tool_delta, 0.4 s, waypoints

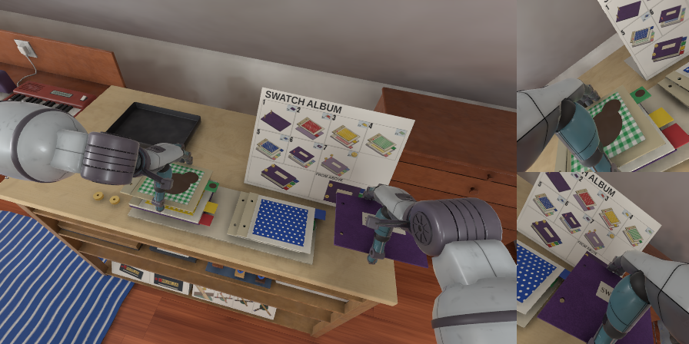R 311 541 293, 0 100 -1, 23 1 97, 119, tips 22 -24 145, 30 140 147, 6 136 151. L -188 575 423, 0 100 3, -25 3 -97, 119, tips 21 20 147, 30 -139 148, 6 -139 149. Base. Camera 672, 6 77 64, 100 -7 0

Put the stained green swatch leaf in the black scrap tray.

R501500499500500500500t498504501i499488504m500494501 L416481493498500499500t500490503i500507503m500504501 B500500500
